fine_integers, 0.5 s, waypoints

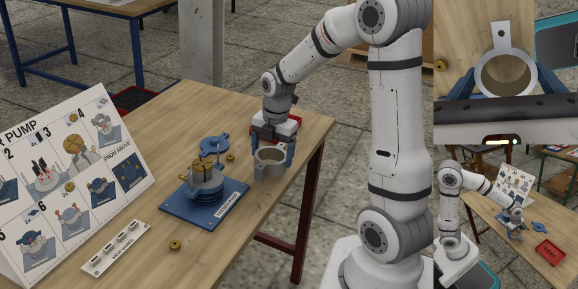R 390 -235 64, 0 0 -100, -99 13 0, 92. Camera 113 694 725, 36 -76 -55, -90 -44 0
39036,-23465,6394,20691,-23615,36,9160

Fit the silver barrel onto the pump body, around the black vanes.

42106,-19269,17045,20690,-23626,53,8162
